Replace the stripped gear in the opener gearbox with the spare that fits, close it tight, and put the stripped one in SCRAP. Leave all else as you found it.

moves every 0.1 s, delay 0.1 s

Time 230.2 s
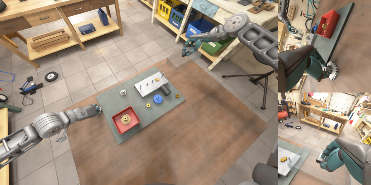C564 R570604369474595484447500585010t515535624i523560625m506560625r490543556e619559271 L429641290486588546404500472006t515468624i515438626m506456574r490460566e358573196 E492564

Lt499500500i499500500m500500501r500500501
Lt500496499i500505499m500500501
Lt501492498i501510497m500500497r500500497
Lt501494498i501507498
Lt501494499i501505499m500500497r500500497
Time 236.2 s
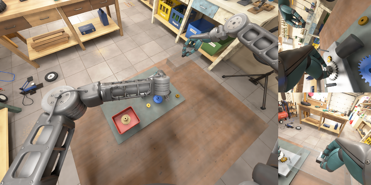C564 R570604369473595484447500585010t515535624i523560625m506560625r490543556e619559271 L520631337461585535435501424006t515469625i515440626m506456573r490459564e435578278 E492564

Lt500504500i500497500
Lt500506500i499495500
Lt500508500i499489500m500500501r500500501
hold
Lr500500501
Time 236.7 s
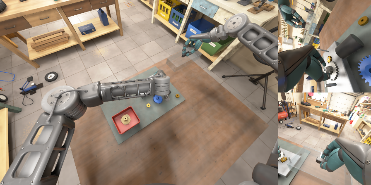C564 R570604369473595484447500585010t515535624i523560625m506559625r490543556e619559271 L520630337461585535435501424018t515476625i515432626m507456573r490459565e435578278 E492564

Lr500500501
Lm500500501
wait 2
L501499500
L501494500
L501486499500501500500
L502478495500504500500
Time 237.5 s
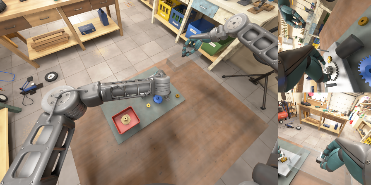C564 R570604369473595484447500585010t515535624i523560625m506559625r490543556e619559271 L520630337461585535435501424022t515478625i515428626m507456574r490459566e436578278 E492564

L503474489499508499500
L504481476499518499500e478488499
L504490465500528499500
L504497457501534500500
L505500455502536500500
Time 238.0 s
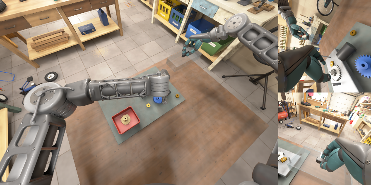C564 R570604369473595484447500585010t515535624i523560625m506559625r490543556e619559271 L522620328471586543418502442022t515478625i515428626m507456574r490459566e427573277 E492564

L506504457504534501500
L505508463505529502500
L503515474504520502500e487502496
L502522486502511501500e496506498
L501522495500505501500
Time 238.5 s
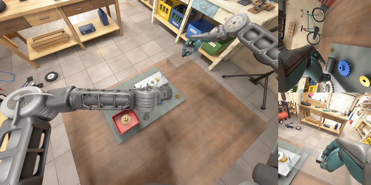C564 R570604369473595484447500585010t515535624i523560625m506559625r490543556e619559271 L526623309496582557400501492022t515478625i515428626m507456574r490459566e414574274 E492564

L501518499
L500510500500500500500
hold
hold
hold
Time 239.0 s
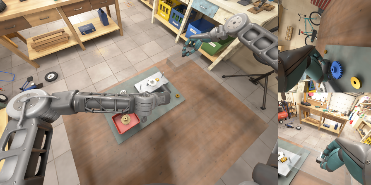C564 R570604369473595484447500585010t515535624i523560625m506559625r490543556e619559271 L526630307498582558400500496022t515478625i515428626m507456574r490459566e414577274 E492564

L500504501
L501510502
L501515502
L501516502
Rt501510497 L500515502
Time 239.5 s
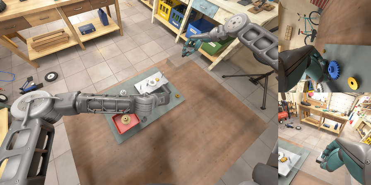C564 R570604369473595484447500585010t515535624i523560625m506559625r490543556e619559271 L526635308498582558400500496022t515478625i515428626m507456574r490459566e414579273 E492564

L500511502
L500506501
hold
hold
Lt500494500i500507500
hold
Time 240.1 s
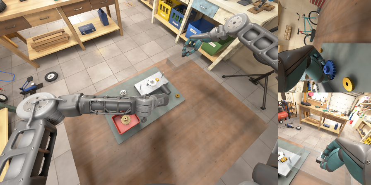C564 R570604369473595484447500585010t515535624i523560625m506559625r490543556e619559271 L526639308498582558400500496022t515478625i515428626m507456574r490459566e415583273 E492564

Lt500494500i501508500
Lt500498500i500503499
Lt500495499i501507498m500500499
Lt500498500i500501500m500501500
Lt500499500
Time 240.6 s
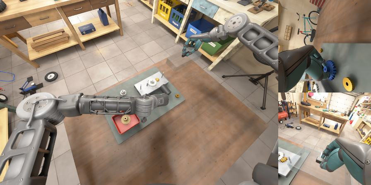C564 R570604369473595484447500585010t515535624i523560625m506559625r490543556e619559271 L526638308498582558400500496010t515471624i515437625m507456574r490459566e415583273 E492564

Lt500495499i500504499m500500499r500500499
Lt500491497i501509497m500500497r500500497
Lt500494498i501506498m500500497
Lt500495499m500500497r500500497
L500499500t501493499i501506499m500500497r500500497
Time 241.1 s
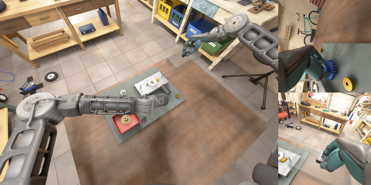C564 R570604369473595484447500585010t515535624i523560625m506559625r490543556e619559271 L526638308498582558400500496007t515470624i515438625m507456572r490459563e415583273 E492564

L500492500t501491498i501508498m500500497
L500484500t501492498m500500497r500500497
L500472501t500495498i501506498m500500497
L499463503499498500500t500496499i501504499m500500497r500499498
L495463509498491500500t500497499i500503499m500500499r500499500e499478502
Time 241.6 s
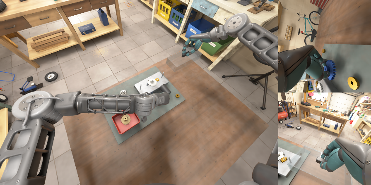C564 R570604369473595484447500585010t515535624i523560625m506559625r490543556e619559271 L526632308498582558400500496007t515469624i515438625m507456567r490459559e414579274 E492564

L491471516497483499500m500500501r500499501e502484502
L486481525496474499500m499500503r500500502e507491503
L482489532496467500500e515495505
L479493535499462501500t500495499i500505499
L480494535501462502500i501506499m500500499
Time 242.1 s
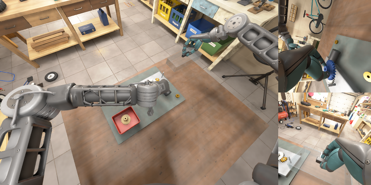C564 R570604369473595484447500585010t515535624i523560625m506559625r490543556e619559271 L520618318480585549408500462008t515470624i515438625m506456568r490459560e417571275 E492564

L483497531503467503500t500494499r500500499
L486501525504475503500t501496499i501505498
L492502514503486503500i500504499
L497501505t500497499i500503499m500500501r500500501
L500500500501499500500
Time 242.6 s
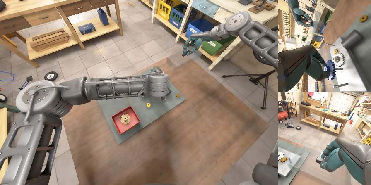C564 R570603369473595484447500585010t515535624i523560625m506559625r490543556e619558271 L511616331455582535438500422008t516470624i516438625m506456567r490459559e428570277 E492564

L500500500m500500502r500500502
Lt500498500i500502500
Lt500497499i501504499
L501503500501499501500
L501507501502497501500t500497500
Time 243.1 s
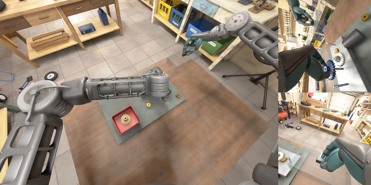C564 R570603369473595484447500585010t515535624i523560625m506559625r490543556e619558271 L510616331455582536439501421008t515470624i515438626m506457569r490459561e428570277 E492564

L501509501502497501500i500503500
L500508500501498500500t500494499i500505499
L500507500501499500500t500495499i500504499m500500499r500500499
L500506500
Lt500496499m500499500
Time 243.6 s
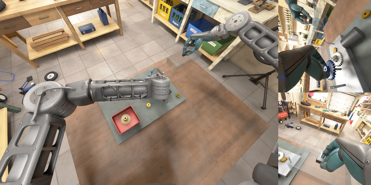C564 R570603369473595484447500585010t515535624i523560625m506559625r490543556e619558271 L511620331453580536442502419008t515470624i515438626m506457569r490459561e430572278 E492564

L500501500t500497499i500503499m500500501r500501501
Lm500500502r500501502
hold
Lt500498500i500503500m500500502r500500502
L500503500500499500500
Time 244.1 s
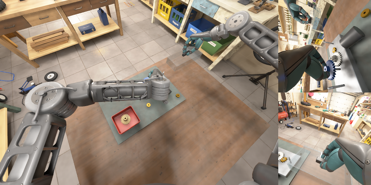C564 R570603369473595484447500585010t515535624i523560625m506559625r490543556e619558271 L511621331453580536442502419008t515470624i515438626m506456570r490460562e430572278 E492564

L500507500500498500500
L500511500i500502499m500500501
L500513500r500500501
L500512500
L500509500
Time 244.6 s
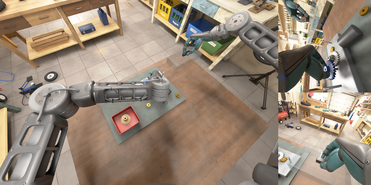C564 R570603369473595484447500585010t515535624i523560625m506559625r490543556e619558271 L510625331452580535443502418008t515470625i515438626m507456572r490459564e431575278 E492564

L500507500
L500507500
hold
hold
Ri499495498m500495498
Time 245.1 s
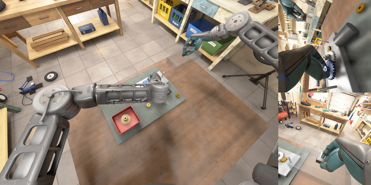C564 R570603369473595484447500585010t515535624i523560625m506559625r490543556e619558271 L510629331452580535443502418008t515470625i515437626m507456572r490459564e431577277 E492564

hold
Lt500499500
Li500501500
Lt500501500i500499500
Lt500503500i500497500
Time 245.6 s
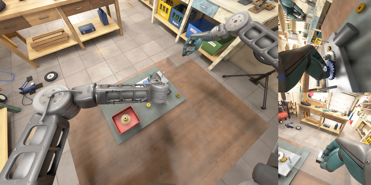C564 R570603369473595484447500585010t515535624i523560625m507559625r490543556e619558271 L511629331452580535443502418009t515470625i515437626m507456572r490459564e431577277 E492564

Lt500505500i500495500
Lt500508500i500491500m500500501r500500501
Lt500506500m500500502
Li500496500
Lr500500501
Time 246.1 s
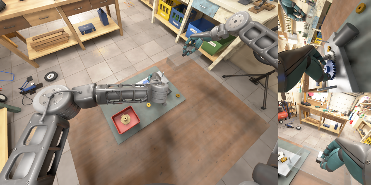C564 R570603369473595484447500585010t515535624i523560625m507559625r490543556e619558271 L510629331452580535443502418021t515478625i515428626m507456573r490459565e431577277 E492564

hold
L500499500
L501492500
L501483499t500499500e501490501
L502471498499500499500e499485501
R499499500 L502464494499499497500e499482501
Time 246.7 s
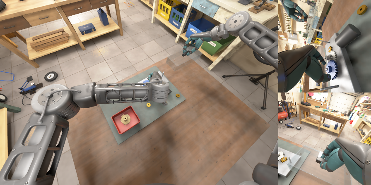C564 R570603369473595484447500585010t515535624i523560625m507559625r490543556e619558271 L511626331452580535443502418022t515479625i515428626m507456574r490459566e431575278 E492564

R494499497 L500471483497495491500
R486499492 L497485470495490485500
R473500483 L493501458492485478500
R462500476i500496499 L491511450490482474500
R454499471e506492493 L490515448488481474500e473533490
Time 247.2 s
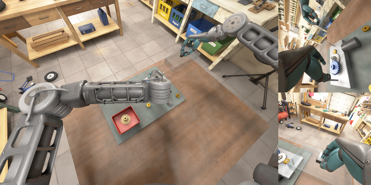C564 R564602365473595484447500585010t515535624i523560625m507559625r490543556e620558269 L511615319466591524455507411021t515478625i515428626m507456574r490459566e424574277 E492564

R450499469e503490495 L491515452487482477500e477530489
R448499468e499490499 L494511464489486483500
R449500468e496491502 L496508477492490489500
R448498468 L499503489
R450500469
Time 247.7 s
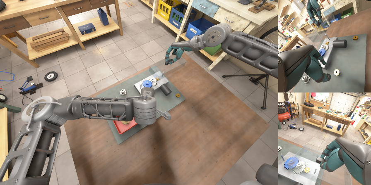C564 R539602350473595484447500585010t515535624i523560625m507560625r490543556e621554268 L508622297498600501483501401021t515478625i515428626m507456574r490459566e414588272 E492564

R458504474 L500500500500500500500
R468510481
R483519489e493498506
R494525496
R500524500
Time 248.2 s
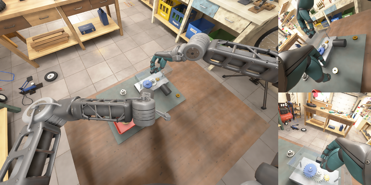C564 R519607338473595484447500585010t515535624i523560625m507560625r490543556e617551271 L508622296500600500485500401021t515478625i515428626m507456574r490459566e414589271 E492564

R500519500
R500511500
hold
hold
hold
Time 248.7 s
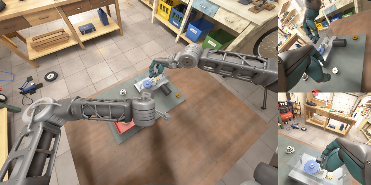C564 R519615337473595484447500585010t515535624i523560625m507560625r490543556e617553272 L508622296499600500485500401021t515478625i515428626m507456574r490459566e414589271 E492564

R501502500e500497501
R502506500499499501500e500499501
R502509500
R501512500 L500501500
R500509500500499500500
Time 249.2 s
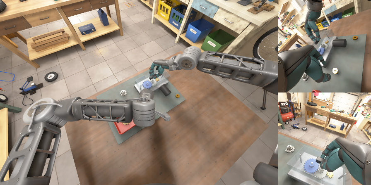C564 R520619337473595482446500584010t515535624i523560625m507560625r490543556e617555272 L508624296499600500485500401021t515478625i515428626m507456574r490459566e413589271 E492564

R500509501
R500505501
R500502500
hold
hold
Lt500501500i500499500m500500501
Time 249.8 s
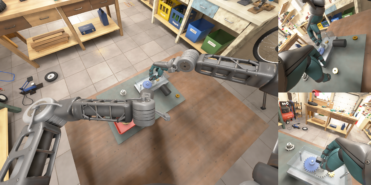C564 R520622338473595482446500584010t515535624i523560625m507560625r490543556e616556273 L508624296499600500485500401021t515478625i515428626m507456574r490459566e413589271 E492564

Lt500508501i501490501m499499512
Lt500520501i504479501m498490532
Lt500528499i504476500m497463546
Lt500525497i506478497m501443536
Li505487497m502455516
Lm502472501
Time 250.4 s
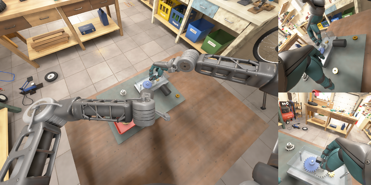C564 R520622338473595482446500584010t515535624i523560625m507560625r490543556e616556273 L508624296499600500484500401080t515506625i520400626m504422624r490459566e414589271 E492564

Lm501489499
hold
hold
hold
Rt500505499i500498500m500497499 Lt500484501i500512501m500512500
Rt500499500i500499500m500499500
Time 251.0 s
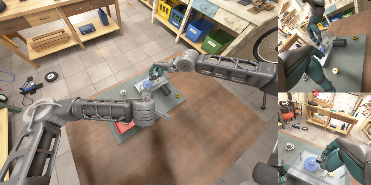C564 R520622338473595482446500584010t515535624i524560625m507560625r490543556e616556273 L508624296499600500485500401096t515511623i523395625m506395625r490459566e414589271 E492564

Rt500498500i500502500m500502500 Lt500486500i500512500m500512500
Rt500496500i500504500m500504500 Lt500495500i500510500m500511500
Rt500490500i500511500m500511500r500499503 Lt500496500i500505500m500505500
Rt500486500i500513500m500517500r500499505 Li500504500m500505500
Rm499517500r500499505 Lt500493500i501500500m500501500r500500499
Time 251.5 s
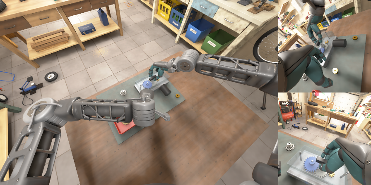C564 R520622337473595482446500584026t516527624i524568625m507567625r490542557e616556273 L508624296500600500485500401066t515493624i523413626m506412625r490459566e413589271 E492564

Rm499512500r500499506 Lt500499500r500501500
Rr500499505 Li500501500m500501500
Rr500499504
R500497500m499500500 L500501500t500495500i500511500m500511500
R501491501m500498500 L500502500t500495500i500511500r500499500
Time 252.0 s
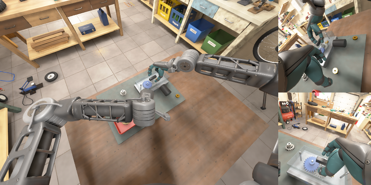C564 R520622337473595482446500584045t515518624i524575625m506582625r490540565e616556273 L508624296500600500485500401061t515491624i524415626m506415625r490460566e413589271 E492564

R503483500m500495501 L500503500t500495500i500505500m500505500
R506476499501499499500m501495501 L501503500t500496500i500503500m500503500
R515479494502497498500m501496500 L501504500t500496500
R528488487505493496500 L501504500t500496500
R540498480507489495500m500499500e527505470 L500505500t500496500i500503500m500502500r500500499
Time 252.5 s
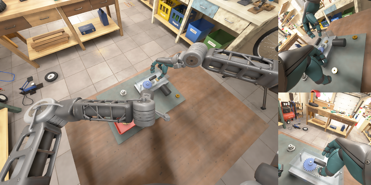C564 R524613336475596484443499582042t515518624i524575625m507576625r490540566e619554270 L508625296499600500485500401044t515484624i524425626m506425625r490459566e414590271 E492564

R545503477508487494500 L500504499t500501500i499500500m500501500r500501500
R547505476507487493500 L500504500t500499500i500499500m500499500
R547506476507487492500 L500504500m500499500
R546506476506486492500 L500505500t500499500
R545506477506487492500 L501504500r500499500
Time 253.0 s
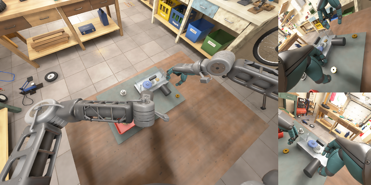C564 R548615324490599494426497567042t515518624i524575625m506575625r490540566e634560251 L508628296500600500484500401042t515481624i524425626m506425625r490460566e413591271 E492564

R539510480505488493500 L501504500
R531515484504491495500 L500504500
R521522489502494496500 L500505500
R511528494 L500505500
R504528498500498499500 L500504500
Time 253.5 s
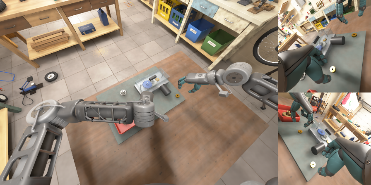C564 R565623316500600500416500554042t515518624i524575625m506575625r490540566e641568235 L509630296499600500485500401042t515481624i524425626m506425625r490459566e413592270 E492564

R501522500 L500503500
R500514501
hold
R500501500
hold
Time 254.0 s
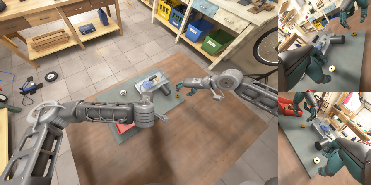C564 R566631316500600500415500553042t515518624i524575625m506575625r490540566e641569235 L509631296499600500485500401042t515481624i524425626m506425625r490459566e413593270 E492564

hold
R497504500t500502500i500499500m500499500 L501504502t500497500i500502500m500502500
R494509500t500507499i500497499m500496499r500500499 L503509504t500492499i500504499m500504499r500500498
R490515499t500502500i500499500m500499500r500500501 L505515506499500499500t500498500i500502500m500501500r500501500
R489518499t500505500i500497500m500497500r500500499 L506518506t500495499i500504499m500503499r500500499
R491519499t499500500i500500501m500499500r500500501 L504519504t500503500i500500501m500500501r500500501
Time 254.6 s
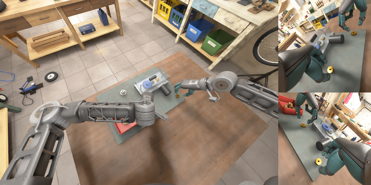C564 R563636315500600500415500553036t515522624i524573625m506573625r490540566e640569237 L510635298500600500485500401034t515477624i524428625m506427625r490460565e414594270 E492564

R495517499t500505499i500497500m500497499r500500499 L502516502i500499500e502503499
R498513500t500498500i500501500m500501500r500500501 L501513501
R500510500 L500510501
R501506500i500501500
L500502500
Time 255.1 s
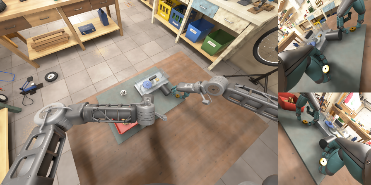C564 R561643315500600500415500553035t515522624i524573625m506573625r490540566e639569241 L511643299500600500484500401037t515479624i524427625m506428626r490460566e415597269 E492564

hold
Rt500505500i500494500m500494500 Lt500495500i500505500m500506499
Rt500501500i500499500m500499500 Lt500490500i500511500
Rt500506499i500498499m500498499r500500499 Lm500506499
Rt500510498i499496499m500496499r500500497 Lt500497500i500505500m500505500
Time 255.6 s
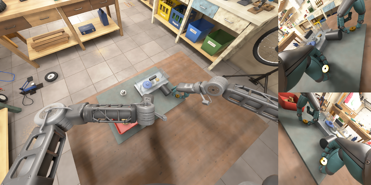C564 R561643315500600500415500553031t515524624i524570625m506570625r490540566e639569241 L511643299500600500484500401024t515472624i524435625m506433625r490460566e415597269 E492564

Rt501511498i499494499m500495499 Lt500498500
Rt500500501i500497501m500497501r500500501 Lt500499500i499502500m500499500
Rt499494502i501503501m500497501 Lt501494499i499504499m500500499r500500497
Rm500497501 Lt501494498m500501499
Rt500501500i500498500m500499500 Lt500494499i500504499m500503500r500500497
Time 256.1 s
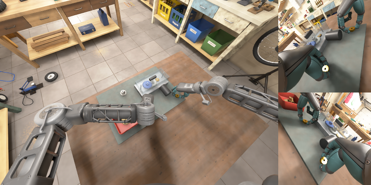C564 R561643315500600500415500553023t515528624i524568625m506565625r490540566e639569241 L511643299500600500484500401019t515470624i524438625m506435625r490460564e415597269 E492564

Rt501508498i499494499m500498499r500500498 Lr500500497
Rt501512497i499492498m500496498r500500497 Lt500494499i499505499m500503499
Rt501510497r500500497 Li499504499r500500497
Ri500495499r500500497 Lt501492498i499505499m500503499r500499497
Rt501508498r500500497
